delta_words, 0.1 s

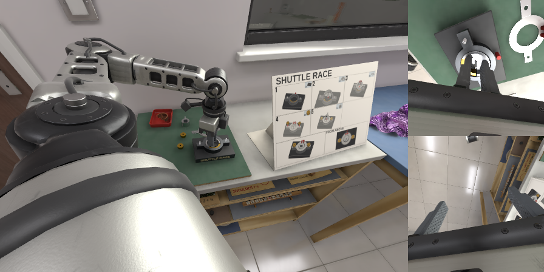R 299 78 -24, 0 100 0, -57 0 82, 110. L 28 387 372, 0 100 0, 40 0 92, 17. Base. Head 55 45. Camera 450, 0 70 71, 100 0 0

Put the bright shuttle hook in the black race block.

R right 0 L up 7 away 1 cw 1 B500500500
